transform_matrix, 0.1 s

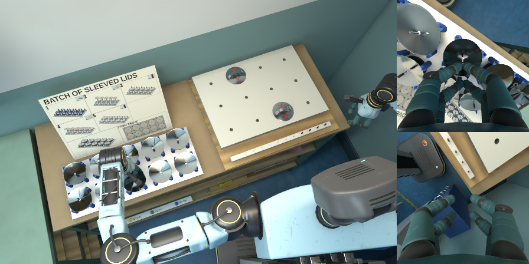R 398 -299 1006, 0 0 -100, 94 -35 0, 25, tips 18 -21 131, 19 21 131, -19 21 132, -19 -21 131. L 291 552 914, 0 0 -100, -70 71 0, 0, tips 19 8 131, 19 -8 131, -19 -4 130, -19 6 130. Base. Camera 0 321 2057, 35 -4 -93, -10 -99 0
right matrix: 0.354 0.935 -0.002 0.398 0.935 -0.354 0.000 -0.299 0.000 -0.002 -1.000 1.006; gripper: 0.025; thumb: 0.018 -0.021 0.131; index: 0.019 0.021 0.131; middle: -0.019 0.021 0.132; ring: -0.019 -0.021 0.131
left matrix: -0.711 -0.703 0.000 0.291 -0.703 0.711 -0.003 0.552 0.002 -0.002 -1.000 0.914; gripper: 0.000; thumb: 0.019 0.008 0.131; index: 0.019 -0.008 0.131; middle: -0.019 -0.004 0.130; ring: -0.019 0.006 0.130
base: 0.000 0.000 0.000

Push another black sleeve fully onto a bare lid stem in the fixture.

right matrix: 0.354 0.935 -0.002 0.398 0.935 -0.354 0.002 -0.299 0.001 -0.002 -1.000 1.006; gripper: 0.026; thumb: 0.019 -0.021 0.131
left matrix: -0.711 -0.703 0.000 0.291 -0.703 0.711 -0.001 0.551 0.001 -0.001 -1.000 0.910; thumb: 0.019 -0.005 0.126; index: 0.018 0.013 0.119; middle: -0.019 0.013 0.121; ring: -0.019 -0.011 0.121
